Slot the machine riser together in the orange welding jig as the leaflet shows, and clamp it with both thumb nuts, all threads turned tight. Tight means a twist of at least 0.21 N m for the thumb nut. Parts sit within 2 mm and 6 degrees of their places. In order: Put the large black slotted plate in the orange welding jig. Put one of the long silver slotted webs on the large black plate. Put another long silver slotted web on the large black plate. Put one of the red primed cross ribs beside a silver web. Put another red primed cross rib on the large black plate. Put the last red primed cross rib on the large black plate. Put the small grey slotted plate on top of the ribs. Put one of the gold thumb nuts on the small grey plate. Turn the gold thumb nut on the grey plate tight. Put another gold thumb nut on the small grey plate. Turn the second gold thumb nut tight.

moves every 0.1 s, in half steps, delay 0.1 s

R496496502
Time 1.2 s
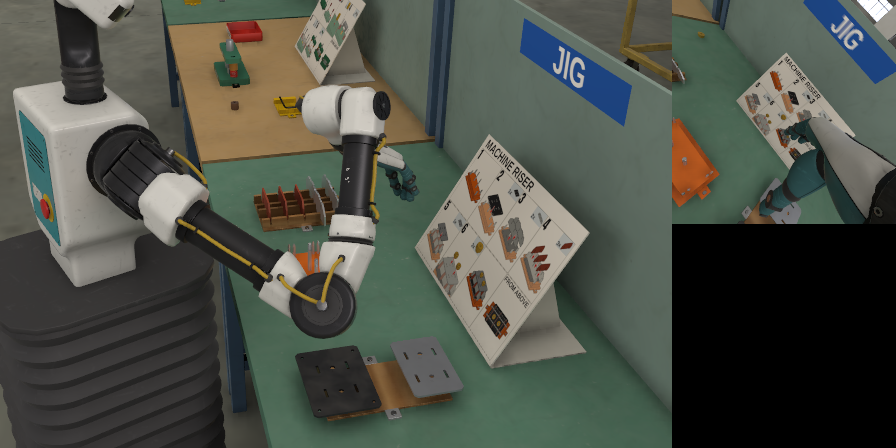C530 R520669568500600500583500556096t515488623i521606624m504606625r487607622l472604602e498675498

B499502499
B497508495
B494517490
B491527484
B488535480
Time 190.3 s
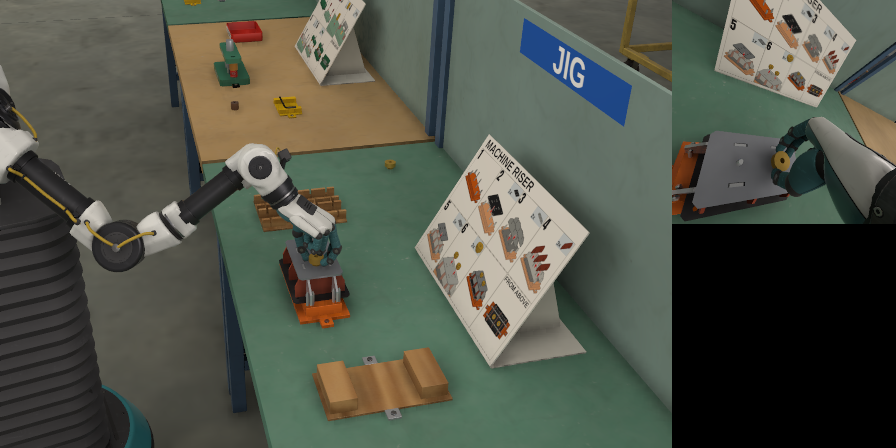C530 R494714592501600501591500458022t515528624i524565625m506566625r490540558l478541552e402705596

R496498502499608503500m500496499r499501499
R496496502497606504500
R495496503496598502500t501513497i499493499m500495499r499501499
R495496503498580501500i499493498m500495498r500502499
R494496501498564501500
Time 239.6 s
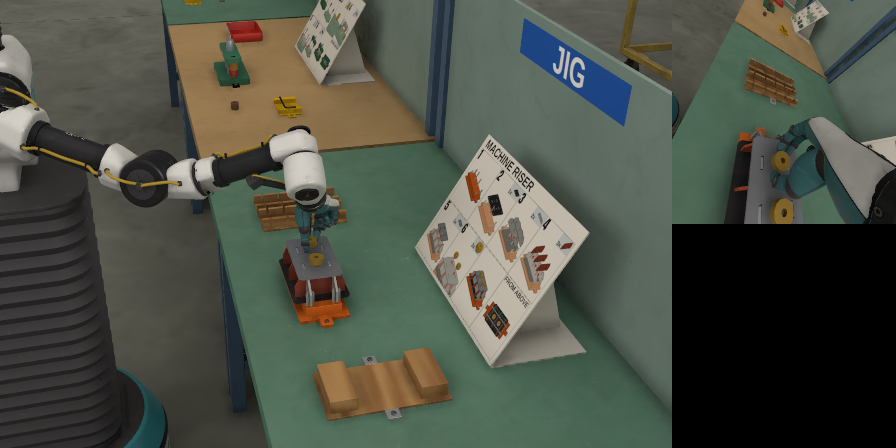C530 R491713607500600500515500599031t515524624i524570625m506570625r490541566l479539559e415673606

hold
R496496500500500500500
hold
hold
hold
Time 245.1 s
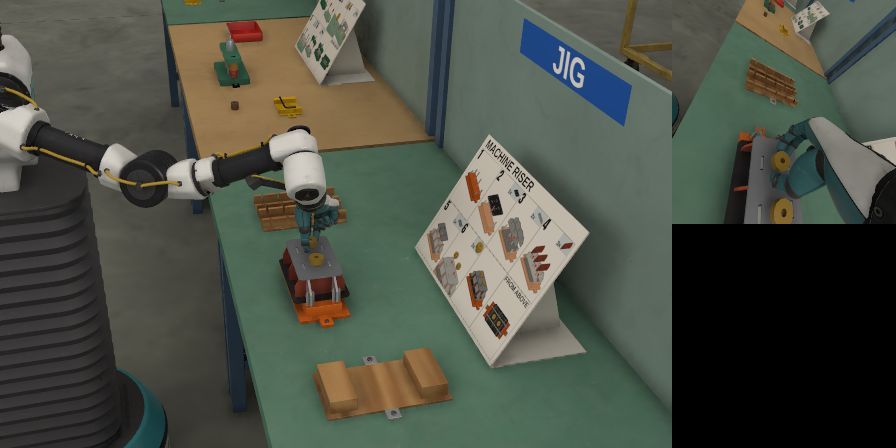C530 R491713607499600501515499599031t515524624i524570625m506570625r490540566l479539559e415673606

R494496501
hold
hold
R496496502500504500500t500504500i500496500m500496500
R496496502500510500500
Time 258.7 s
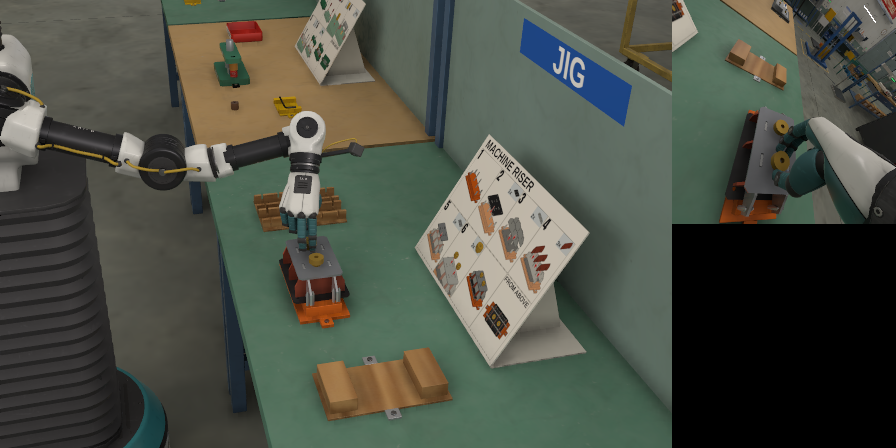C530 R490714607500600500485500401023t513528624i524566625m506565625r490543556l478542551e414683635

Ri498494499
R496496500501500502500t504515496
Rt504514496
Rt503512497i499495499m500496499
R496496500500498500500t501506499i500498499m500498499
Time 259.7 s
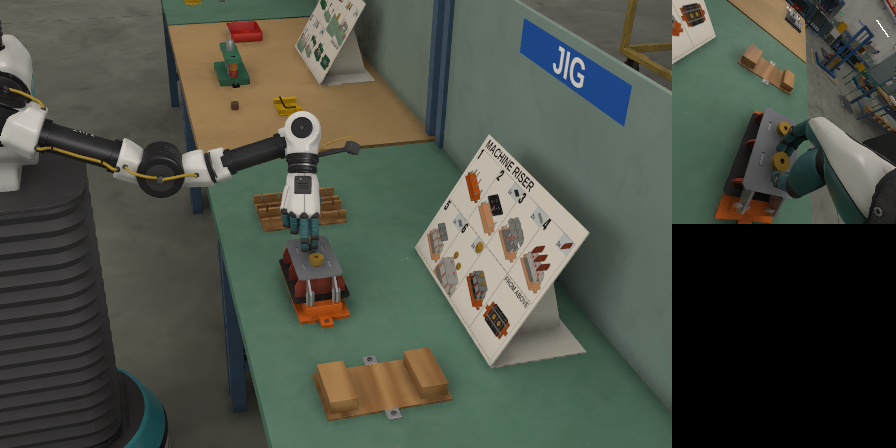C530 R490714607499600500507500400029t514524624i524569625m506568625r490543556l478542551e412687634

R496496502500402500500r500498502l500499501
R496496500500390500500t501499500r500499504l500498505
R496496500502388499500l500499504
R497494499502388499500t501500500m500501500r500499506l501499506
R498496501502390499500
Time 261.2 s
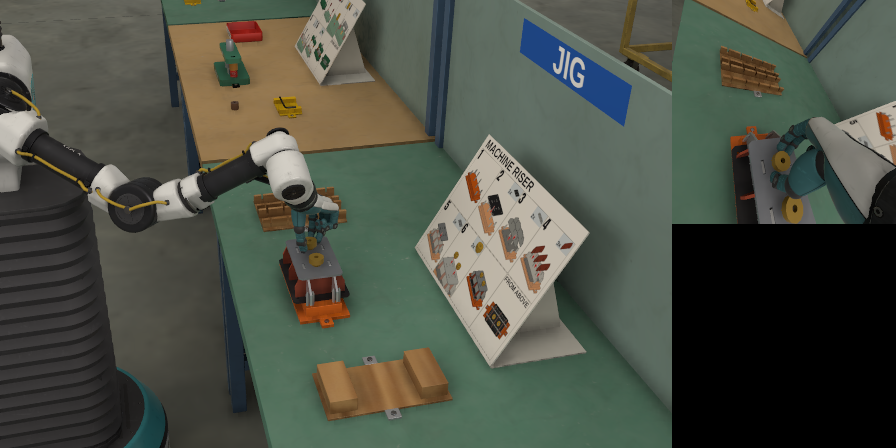C530 R490714607499600500542500591031t515524624i524570625m506570625r490540566l479539560e408688600

R496496502500458500500
R496496502500462500500
R495494503500476500500
hold
hold
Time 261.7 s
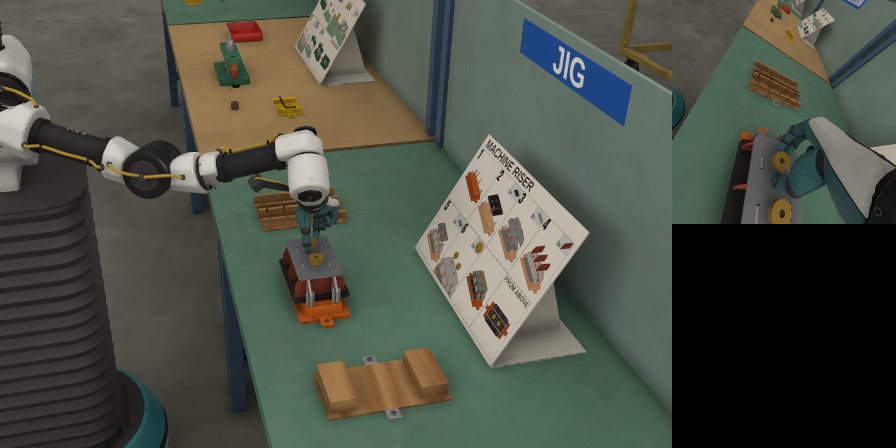C530 R491714607499600501514500599031t515524624i524570625m506570625r490540566l479539560e416672606

hold
hold
R495496503499504498500t500505500i500495500m500496500
R495498503499510498500
R496498502500524500500m500496500
R496496502500538500500i500499500m500500499
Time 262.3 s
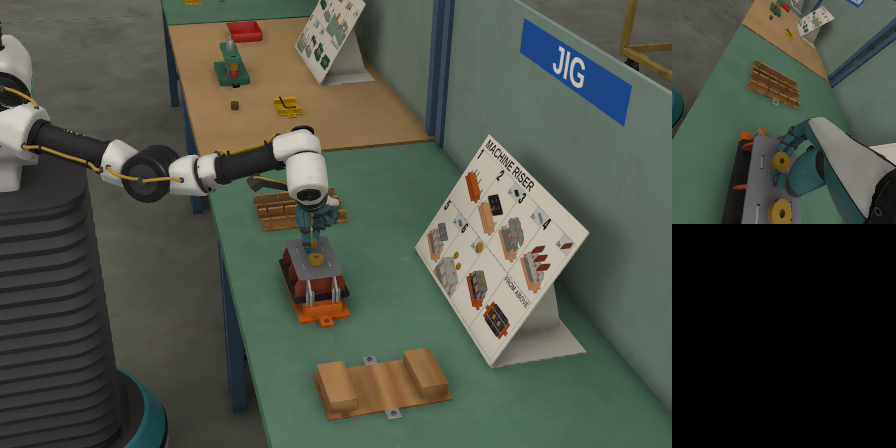C530 R491714607500600500518500598026t515526625i524567626m506567625r490540566l479539560e414678604

R495498503500548500500t501508498i499497499m500498499r500500498l500500498
R495498503500550500500t502514496i499494498m500496498r500500497l501500497
R496496502500558500500m500495498
R496496502500578500500t503513496i499493498m500493498r500500497l501501497
R496496502500598500500t503513497r500500497
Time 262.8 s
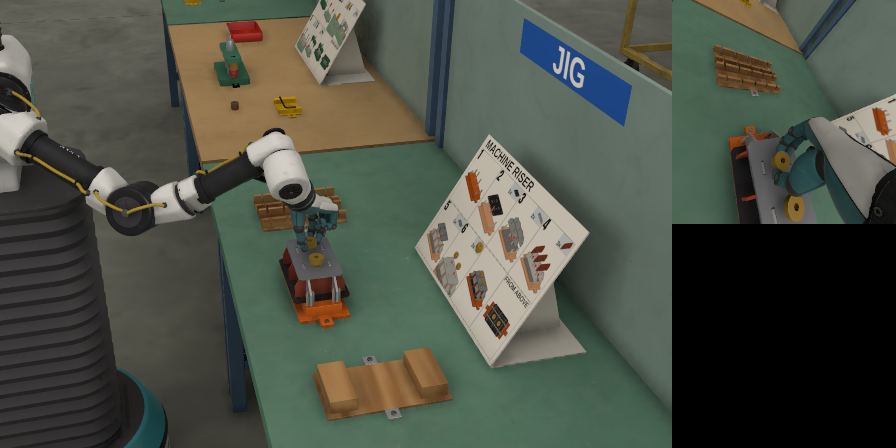C530 R490714607500600500555501584023t514529624i524566625m506567624r490540563l479539557e406692599

R496496502500608500500l501500498
R499496503500612500500r500500497l500500498
R499498503500612500500
R498498501498612501500r500501497l500500498
R498498501498612501500
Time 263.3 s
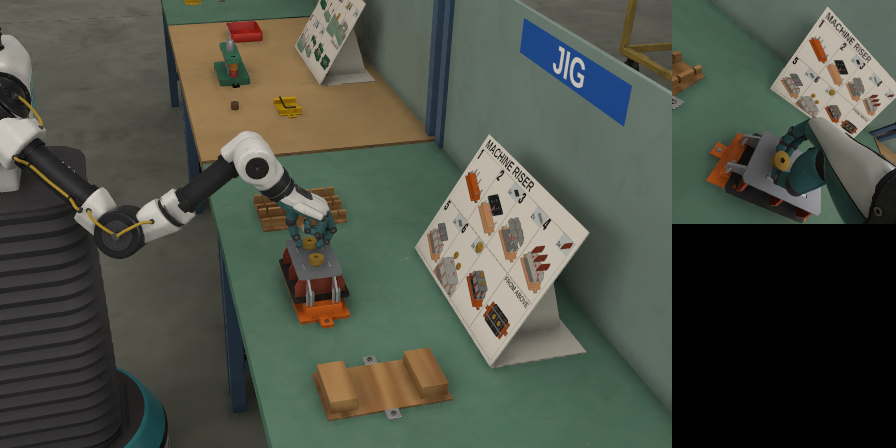C530 R490714607500600501600500507022t515528624i524566625m507566624r490540559l479540554e398706605

R498498501499612503500m499495499r500501498l500501498
R496496502499612503500
R496496502497610504500
R498498501497612504500t501512497i499494499m500496499r499501499l500501499
R496496502496606502500t501511497
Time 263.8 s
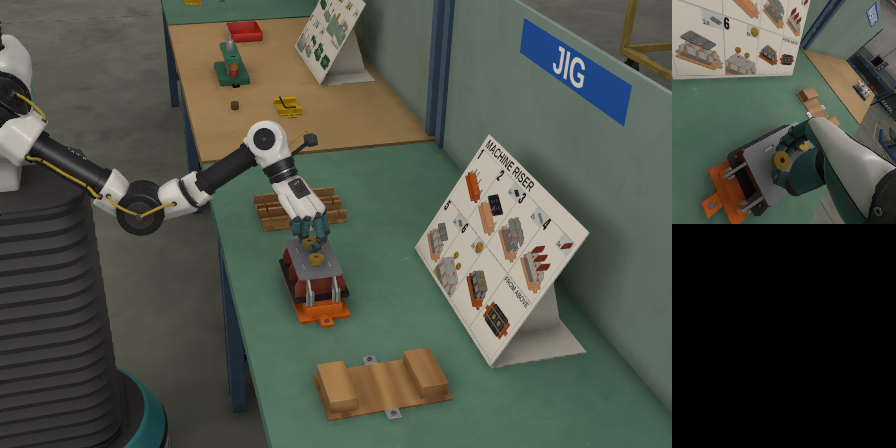C530 R490714607500600501553501415022t515528624i524566625m506565625r490541557l478541552e406699630

R496496500496588500500i499495499m500497499r499501499
R496496500498574501500t501510498r500502499
R496496500500564500500t501509498m500498499
R496496500500542500500i499496499r500501500
Rt501509498
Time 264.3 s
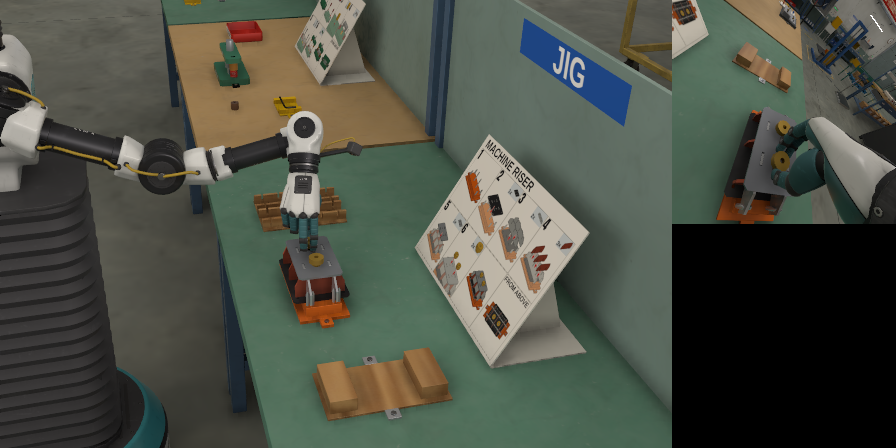C530 R491714607500600500490500400023t515527624i524565625m506565625r490543556l478542551e414683635

hold
hold
R496496500500496500500t501505499i500498500m500499500
R496496500500488500500t500501500i500499500m500499500
R496498500502464499500t500498500i500502500m500502500
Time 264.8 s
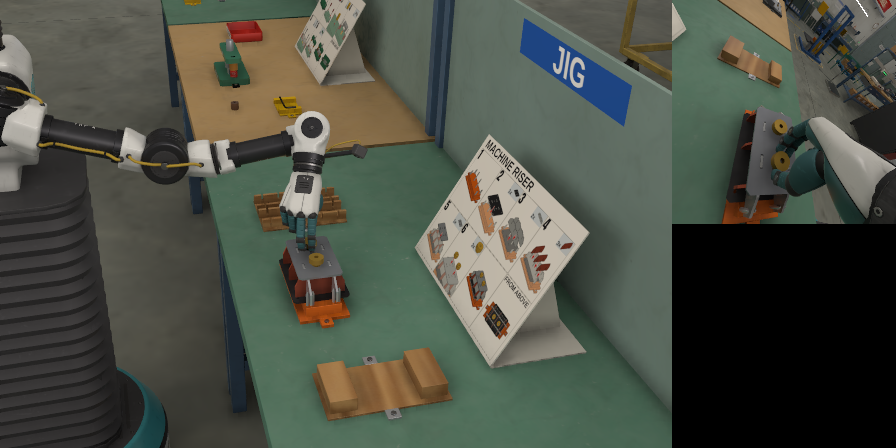C530 R491714607499600500484500401024t515527625i524566626m506566625r490543556l478542551e415679635

R496498502502442499500t500496500i500504500m500504500
R496498502500428500500
R496496502500414500500m500502500
R498496501502400499500r500500503l500499501
R497496499502390499500r500498506l501498505
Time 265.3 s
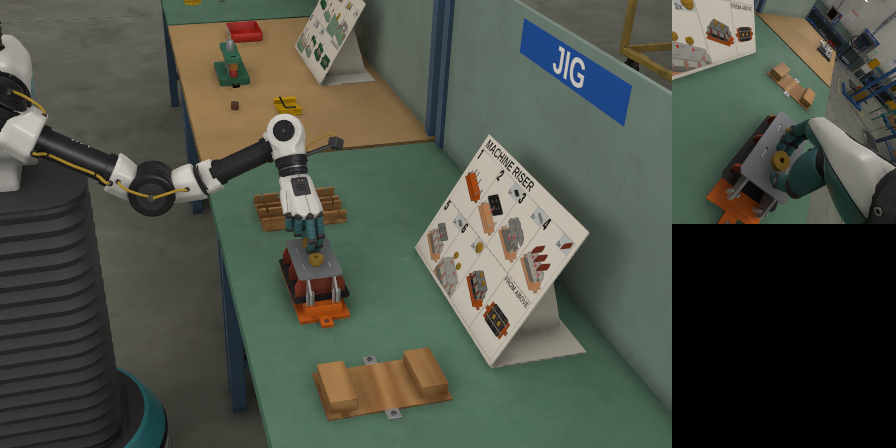C530 R490714607499600501549501413031t515523625i524570626m506569625r490543556l478541551e405700629

R498496501500388500500r500499504l500499504
R496496502501390497500t500501500r500498505l500499503
R496496502502388499500r500499504l501498503
R496496502502388499500m500501501r500498503
R498496501502388499500r500500502l501499503
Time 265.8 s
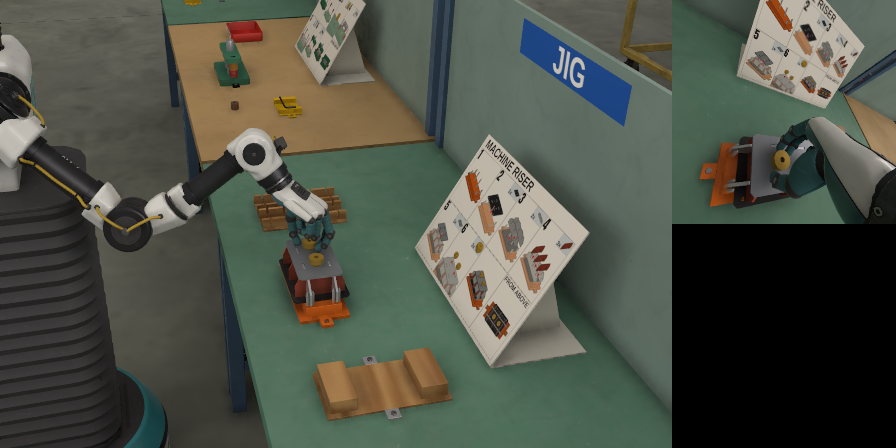C530 R490714607499600499599501483031t515524625i524570626m506569625r490541564l479539556e399708614

R498496501502388499500r500500502
R498494501503388501500
R499494503504394500500l500501501
R498494501504398500500
R496494502504416500500
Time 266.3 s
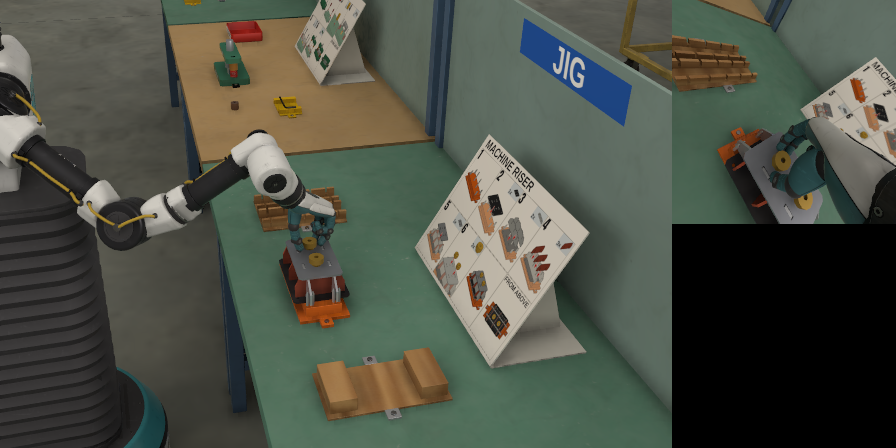C530 R490715607499600499564501577031t515524625i524570626m506570626r490540566l479539559e404694598

R496492502502436499500
R496494502500452500500
R496496502500458500500
R496496502500460500500
R496496502500466500500
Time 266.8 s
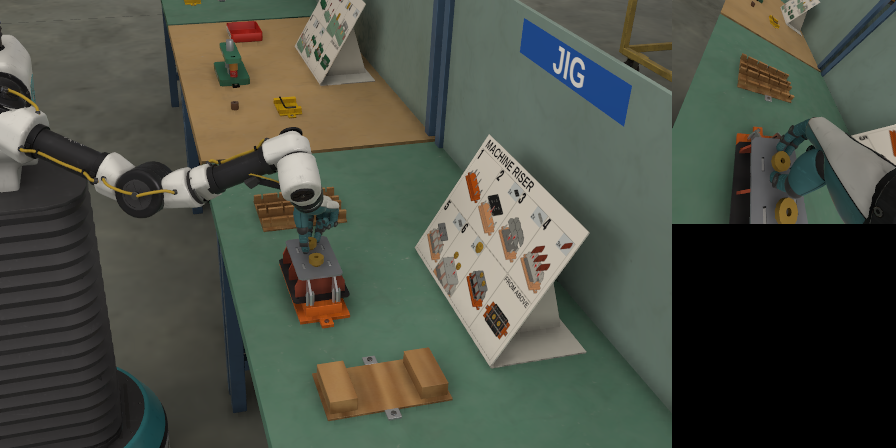C530 R491714607499600500522500597031t515524625i524570626m506570626r490540566l479539559e413678604

R495494503500480500500
hold
R494496501
hold
Rt500504500i500495500m500495500
R495496503499504498500t500504499i500497499m500497499
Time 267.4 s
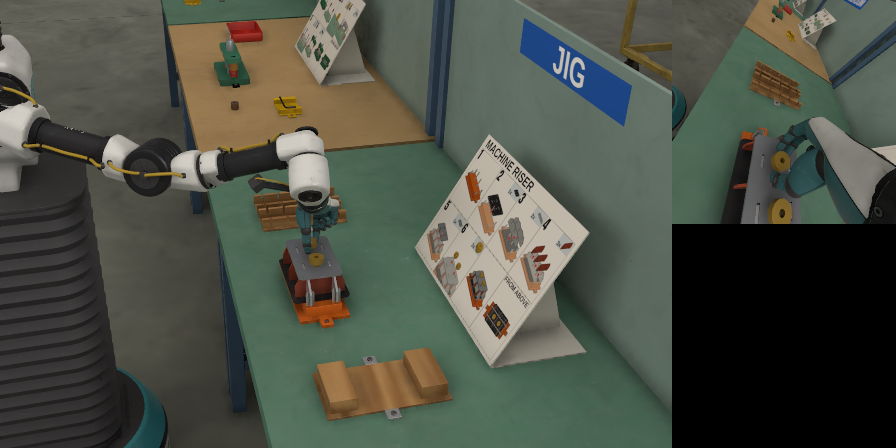C530 R491714607499600500514500599030t515524625i524569626m506570626r490540566l479539559e416671606

R495494503499508498500t500503500i500497500m500497500
R494496501500522500500t500504499i499498499m500498499
R496496500500536500500t501509498i499496499m500496499r500500498l500501498
R495498503500546500500r500500497l501500497
R495496503500548500500t501509498i499495499m500496498l501500497
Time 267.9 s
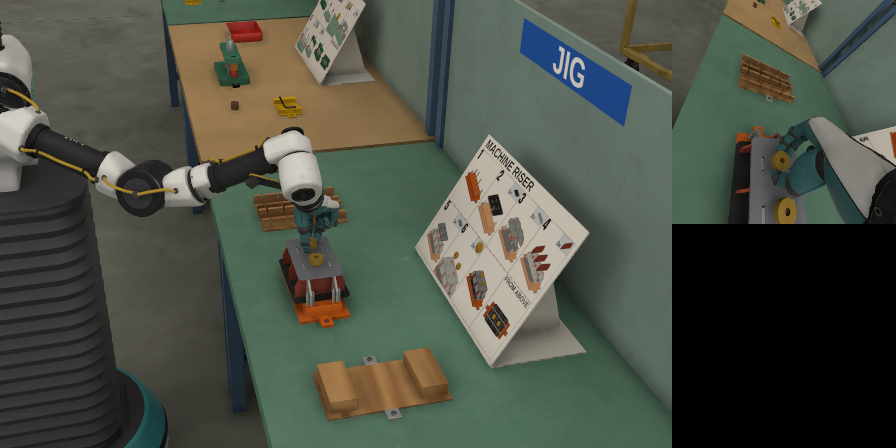C530 R491714607500600500531500595023t515528624i524566625m506566625r490540565l479539558e412681603

R496496502500554500500r500500497l501501498
R496496502500576500500t502509498r500500497l501500498
R496496502500596500500m500496499l500500498
R496496502500608500500r500500497l500500498
R496496502500610500500t503510498i499494499m500495499l500500498
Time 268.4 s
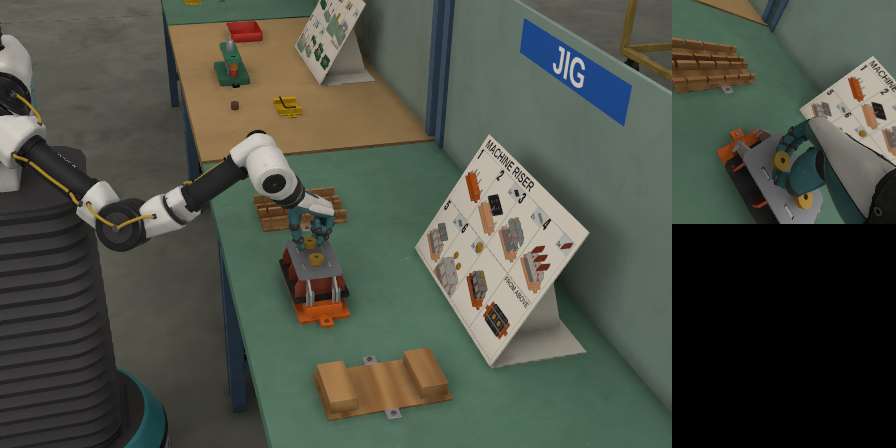C530 R490714607499600500588500548023t514528624i524566625m506566625r490540560l479540554e400701599

R498498501498610501500t503511497i499493498m500494498r500501497l500501498
R499498503498612501500t502513497i499492498m500493498l500501498
R497498504498614501500t501512497m500494498r500501498
R496496502498612501500t501512497i499494498m500495498r500501498l500501499
R498496501497612504500t502511497m500496498l500501499
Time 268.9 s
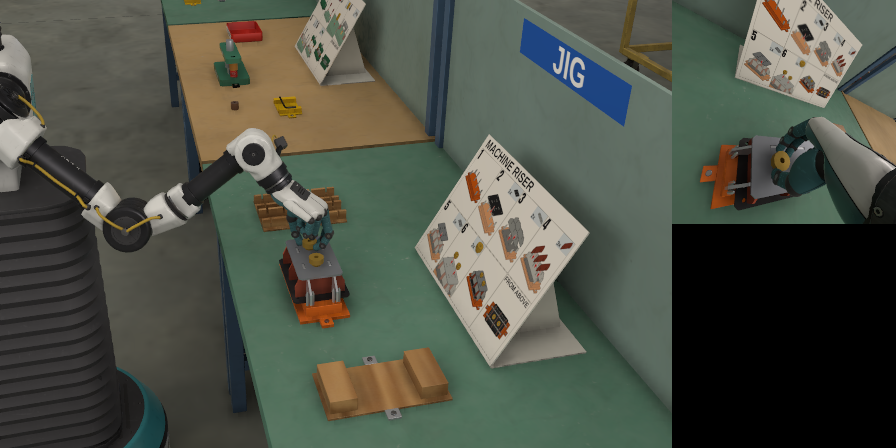C530 R490714607500600501589500454022t515528624i524566625m506565625r490541557l478541552e400707618

R498496501497612504500t501510498r499501499
R496496502496614502500i499495499m500497499r499501499
R496496502498608501500t501512497i499494499m500496499
R496496502498592501500
R496496502498576501500
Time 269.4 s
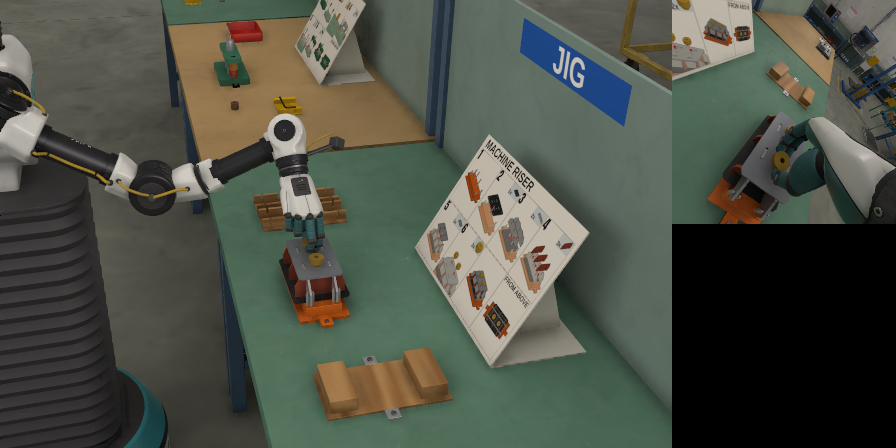C530 R490714607500600501515501401022t514528624i524565625m506566625r490542556l478542551e410692633

R496496500498566501500t502510498i499495499r500501500
R496496500500546500500t502509498m500496499
R496496500500520500500t502508498i499496499m500497499
Rt502508498
Rt502507498i500497499m500498499
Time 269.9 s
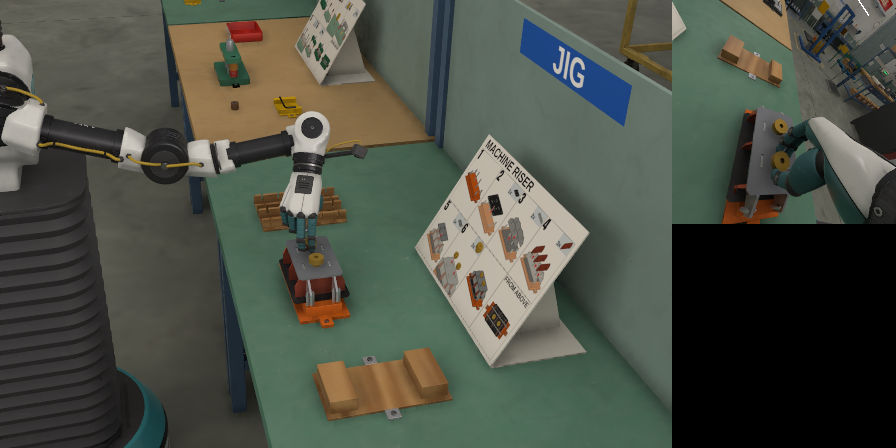C530 R490714607499600500483500402023t515527624i524565625m506565625r490543556l478542551e415679635

hold
Rt501505499i500498500m500499500
R496496502500496500500t500501500i499500500
R496496502500486500500t500498500i499502500m500502500
R496496502499462498500t500496500i500504500m500504500
R496496502499440498500i500503500
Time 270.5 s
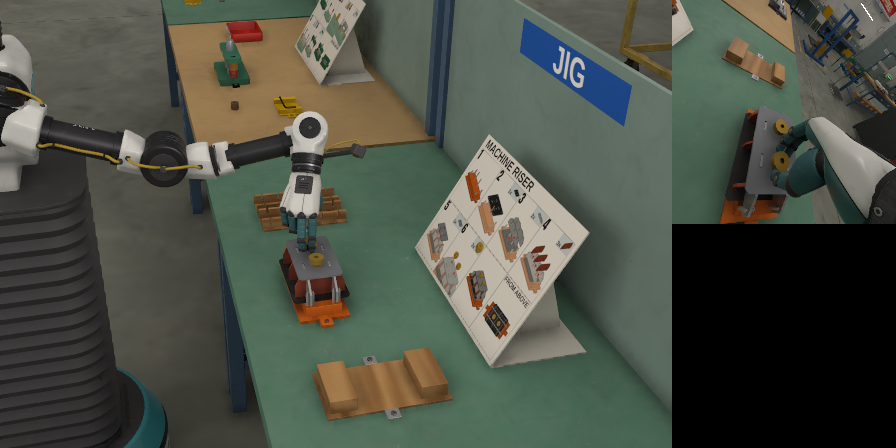C530 R490714607499600500495500400027t515525624i523568625m506567625r490543556l478542551e413685635

R496498500500426500500
R497496499502412499500i500501500r500498503l500498504
R498496501502398499500r500499503l500499503
R496496502500390500500t500501500r500498507l501498506
R496496502500388500500r500500504l501499504
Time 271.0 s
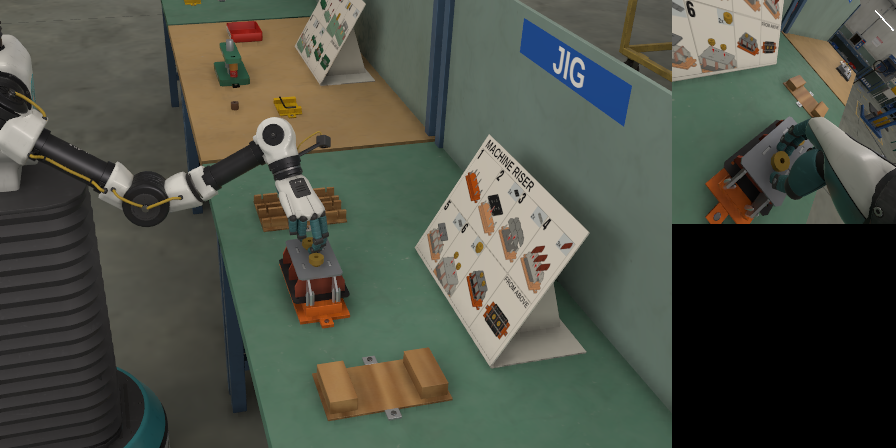C530 R490714607499600500568501427032t515523624i524570626m506570625r490542560l478540554e403704626

R498496501502386499500r500500504l500500503
R498496501502388499500r500500502l500500502
R497496499502388499500r500500502
R496496502502388499500
R498494501504388498500r500499501l501500501
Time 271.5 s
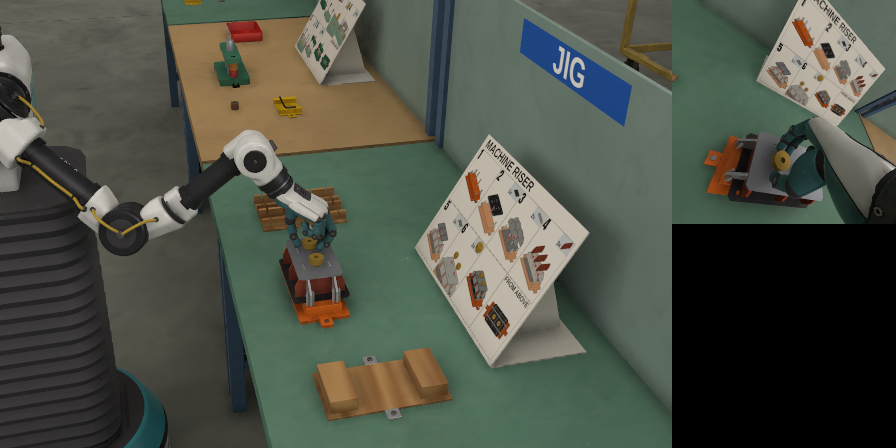C530 R490714607499600499599501516031t515524624i524570626m506570625r490541564l478539558e398706604

R498494501504388500500r500499501
R498494501503392501500
R498494501503398501500r500500501
R496494502502420499500
R496492502502442499500
